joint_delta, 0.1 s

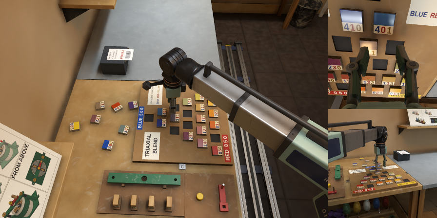R joints 42 91 128 128 0 -91 -49, 583 -477 67, 0 0 -100, 13 -99 0, 46. Torso joints 648. Base. Camera 594 131 842, 2 -60 -80, -100 -3 0

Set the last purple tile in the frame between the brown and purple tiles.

R478497528528503506482500 B500500500
